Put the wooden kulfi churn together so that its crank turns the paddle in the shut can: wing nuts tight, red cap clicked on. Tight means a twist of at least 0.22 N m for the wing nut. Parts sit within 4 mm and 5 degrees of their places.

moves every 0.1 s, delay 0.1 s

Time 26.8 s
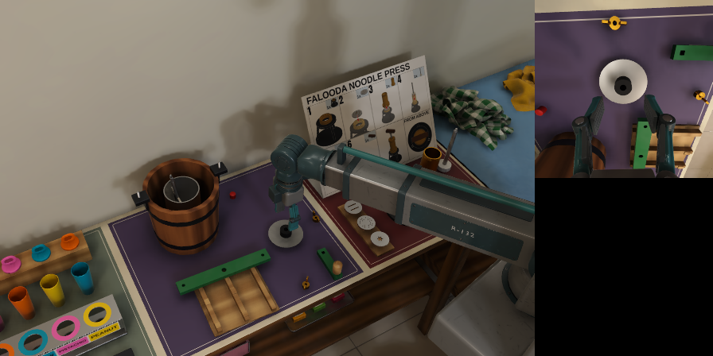C547 R513786479500600501548501412057e534726466

R501533502
R501535502
R501531501
R500524500
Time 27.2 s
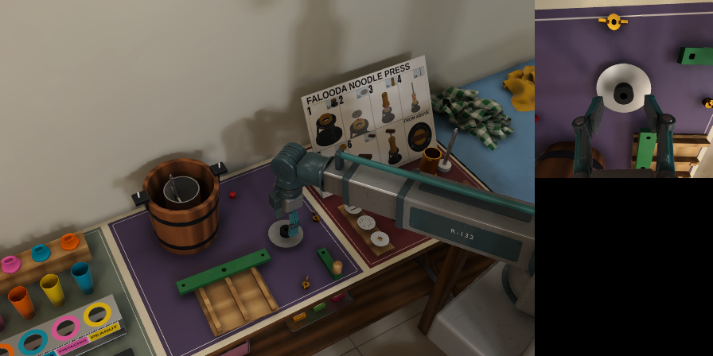C547 R513794480500600501548500412057e534733466

R500514500
hold
hold
hold
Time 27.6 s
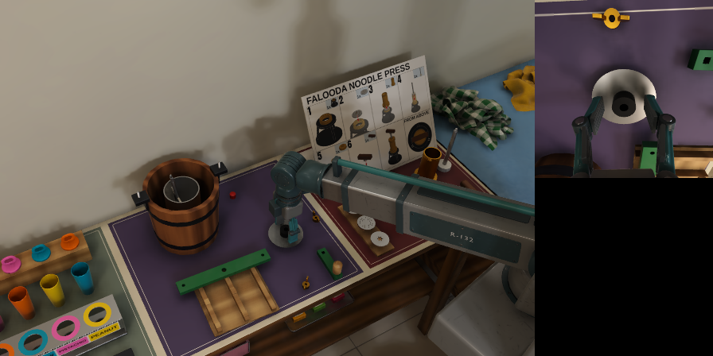C547 R513800480500600501548500412057e534738467

hold
R500500500500500500460
R500500500500500500460
R500500500500500500460
R500500500500500500460
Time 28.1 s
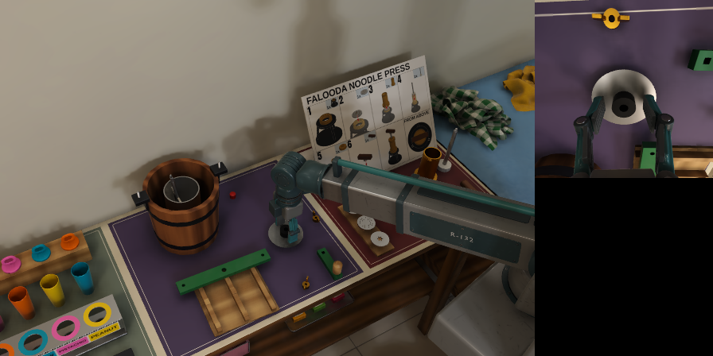C547 R513800480500600501548501412049e534738467

R500500500500500500460
R500500500500500500468
hold
hold
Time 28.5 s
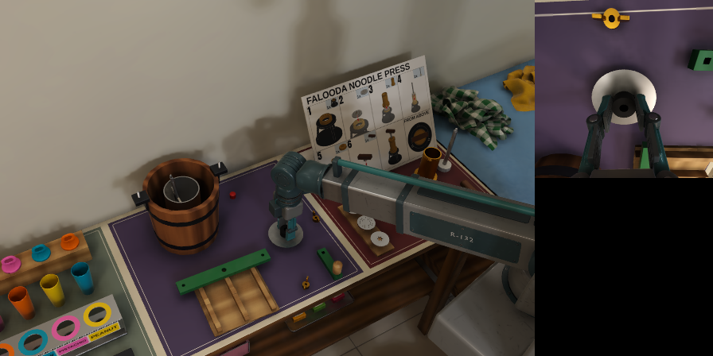C547 R513800480500600501548501412031e534738467

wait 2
R499488500
R497475499499501500500
R489460498
R480451496
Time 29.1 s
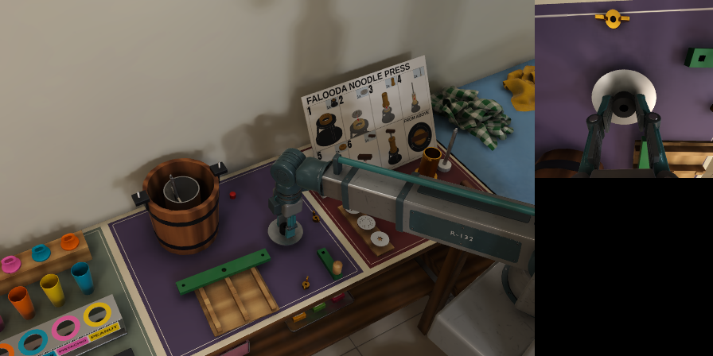C547 R513796480500600500548500412031e534736467

R471446494
R465443493
R461443492
R459443492
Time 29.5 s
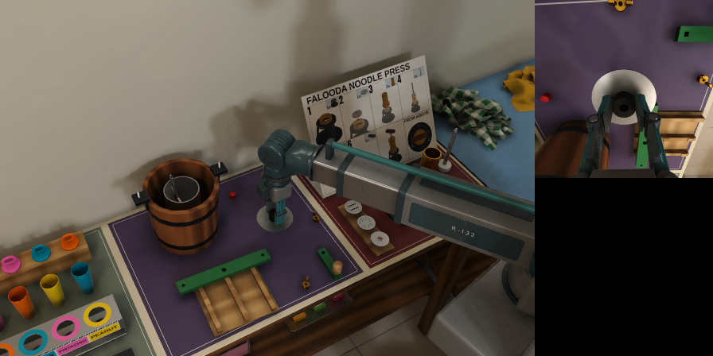C547 R504779478500600500547500412031e527723466

R458444491
R456446491
R453448490
R450451490
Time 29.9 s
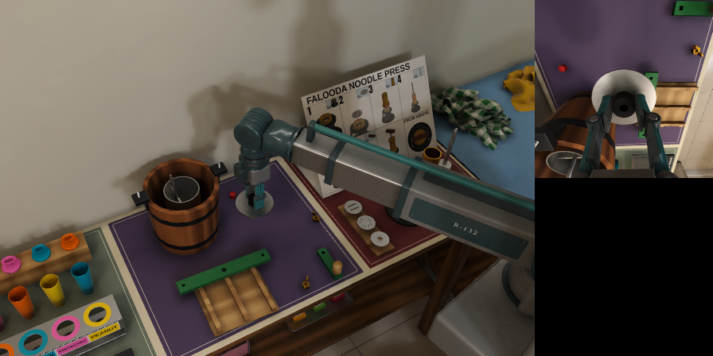C547 R491762476500600500547500412031e515708465

R447455489
R445459489
R442464488
R441469488
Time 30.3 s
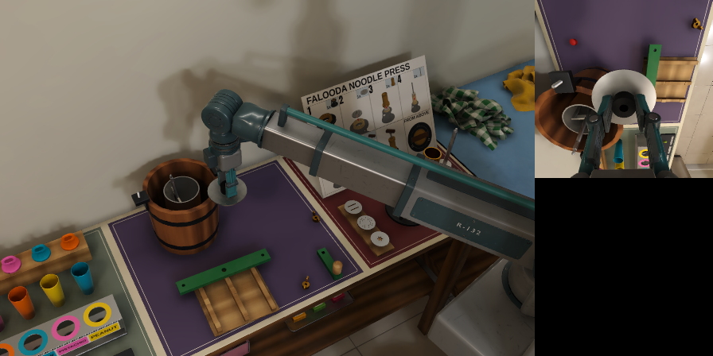C547 R474748473500600500547500412031e499695463

R445478489
R454486491
R470493493
hold
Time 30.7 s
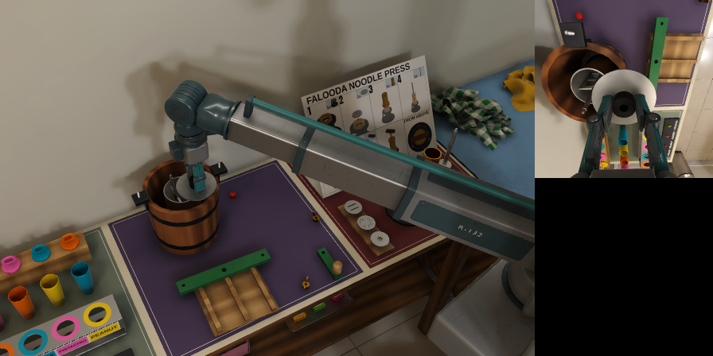C547 R457741470500600500547500412031e482688461

hold
hold
hold
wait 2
R488500512
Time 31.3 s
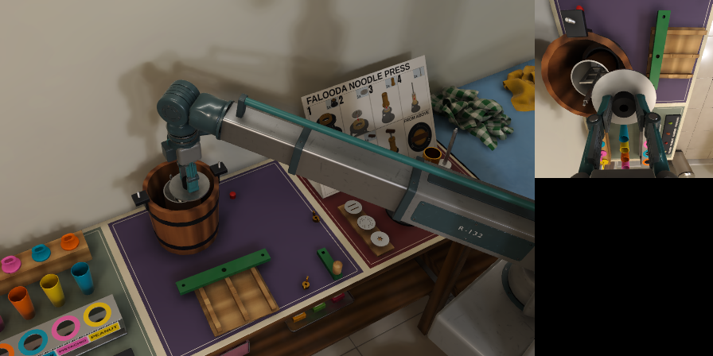C547 R455740469500600500547500412031e478687461

R477500523
R466500534
R464502536
R471507529
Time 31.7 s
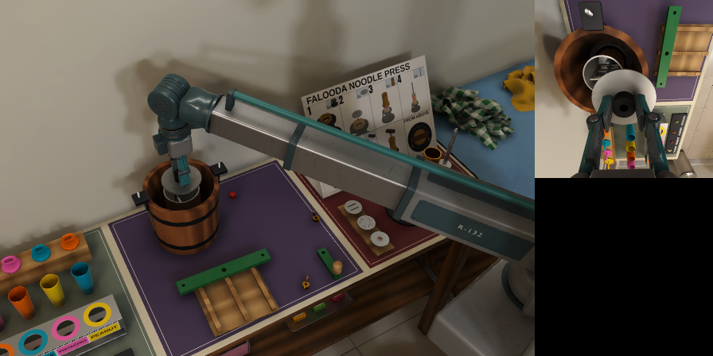C547 R448740476500600500547500412031e473687466

R481513520
R493521512
R503525509
R510528508
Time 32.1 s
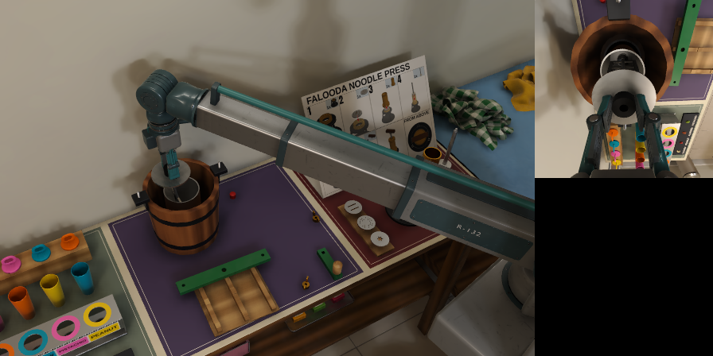C547 R442745483500600500547500412031e465690473

R513528507
R511530505
R507531503
R504531502
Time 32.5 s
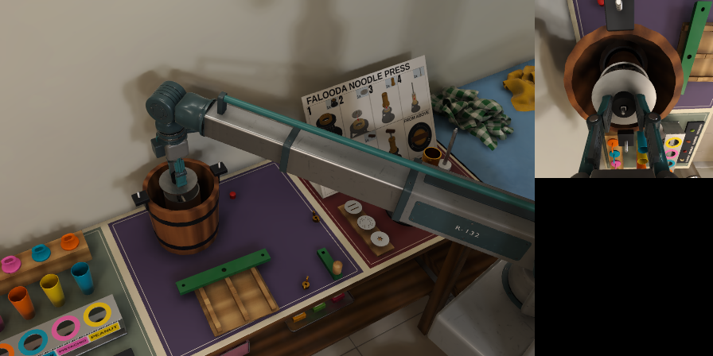C547 R446754485500600500547500412031e469698475

R501528501
R501520500
hold
hold
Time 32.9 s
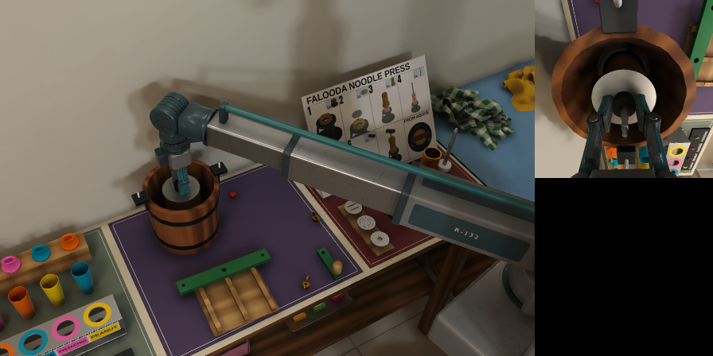C547 R447761485500600500547500412031e469705475

hold
R500504500
R500501500500500500515
R500500500
hold
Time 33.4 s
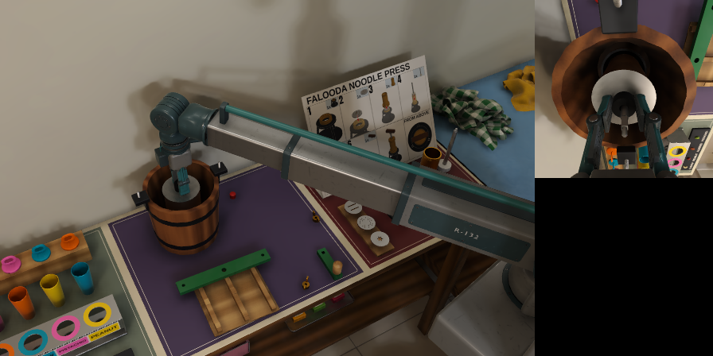C547 R447761485500600500547500412034e470705475

hold
hold
hold
R500484500
R500468500500499499500
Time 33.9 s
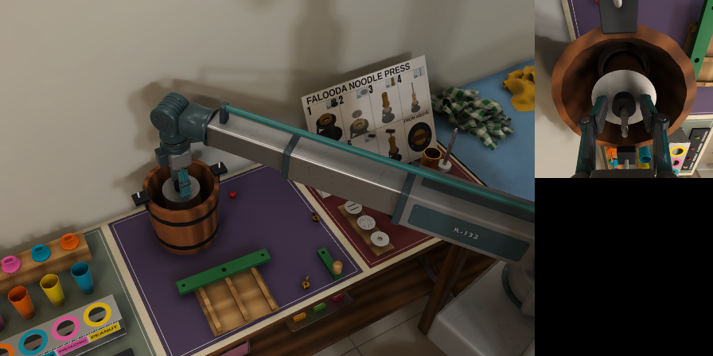C547 R447761485500600500547500412046e470705475

R500453499
R502448498500500499512
R506455491
R513466482
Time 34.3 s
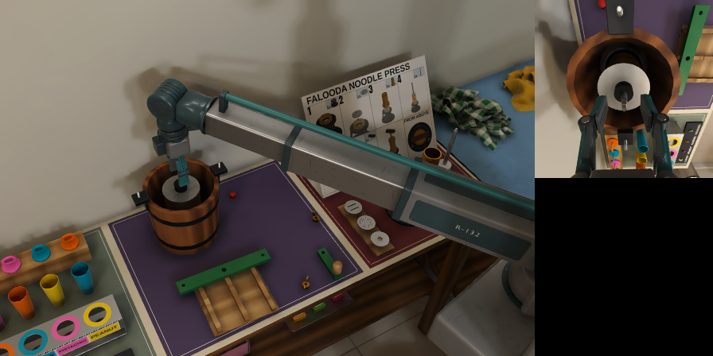C547 R447749485500600500548500412046e469695475

R523476468500501500500
R531485458
R535494453
R535504453500501500500
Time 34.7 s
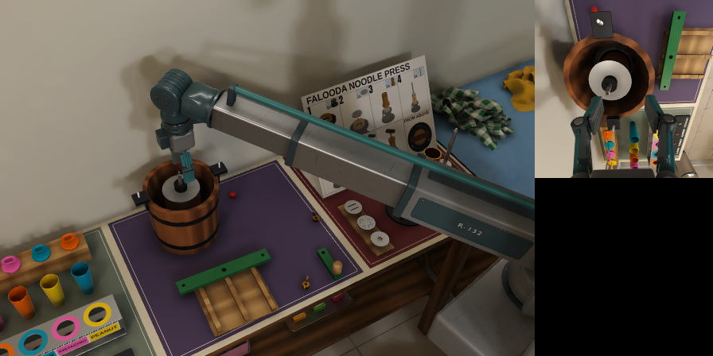C547 R454739475500600500547500412058e478686464

R531518456
R528531461500502500500
R525544466
R522553470500502500500
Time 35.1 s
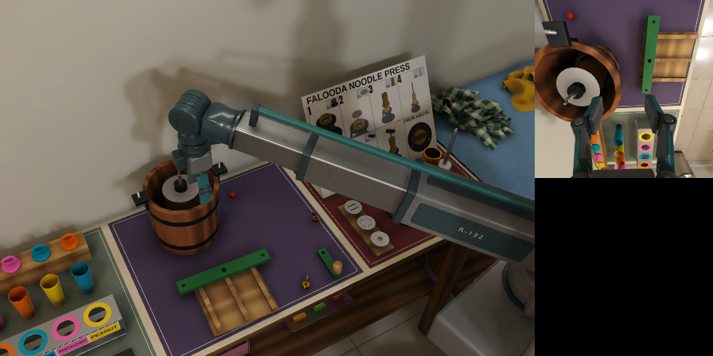C547 R462743463500600500546500411058e485690454

R519560473
R517563476500502500500
R516565478
R515564481499502500500
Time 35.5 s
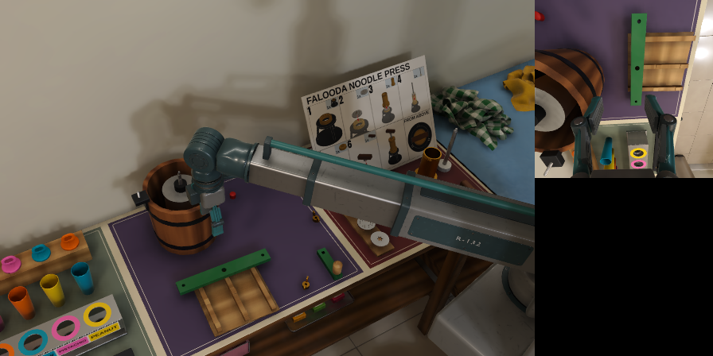C547 R468761453500600501544500410058e492705446

R512557483
R510546487
R506530492
hold
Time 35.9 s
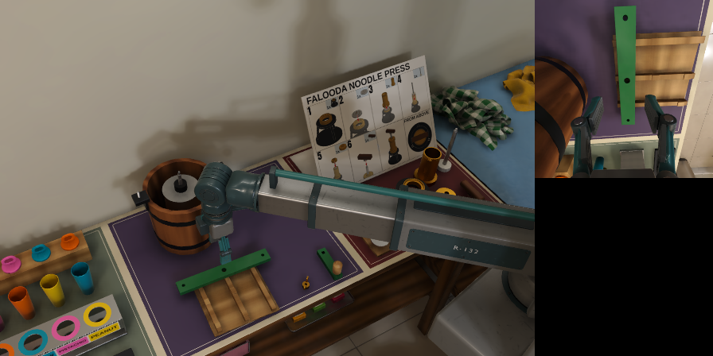C547 R472780448500600500543500410058e496722441

hold
hold
hold
R501511500
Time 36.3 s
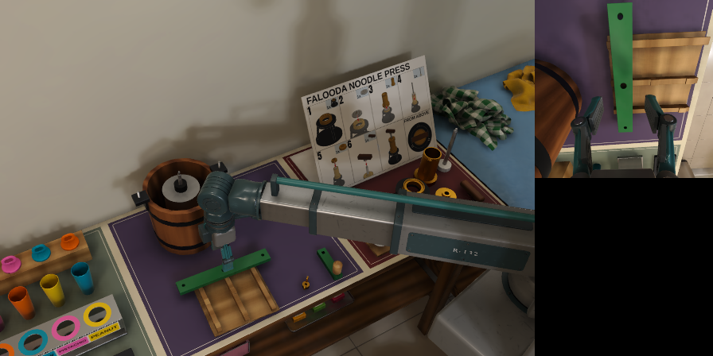C547 R473784447500600500543500410058e497725440

R501523500
R501533500
R500536501
R500531501
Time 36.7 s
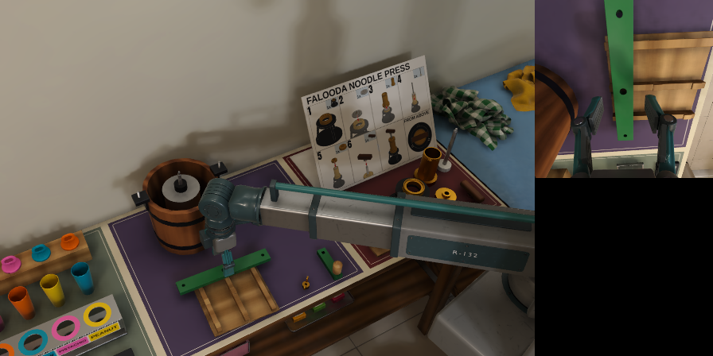C547 R473790447500600500543500410058e497729440

R500524500
R500515500
hold
hold
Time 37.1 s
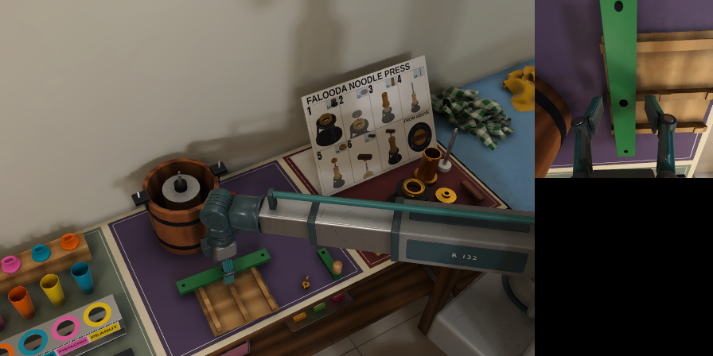C547 R473798447500600500543500410058e497737441

hold
hold
R500500500500500500460
R500500500500500500460
R500500500500500500460
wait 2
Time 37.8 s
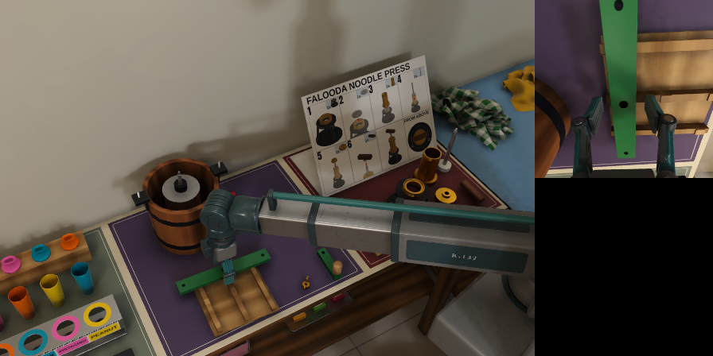C547 R473798447500600500543500410058e497737441

R500500500500500500460
R500500500500500500460
R500500500500500500466
hold
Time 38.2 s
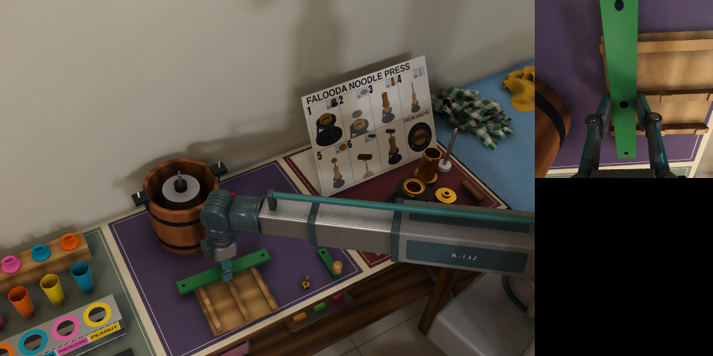C547 R473798447500600500543500410034e497737441

hold
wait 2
R500486500
R500470500501500500500
R499449501
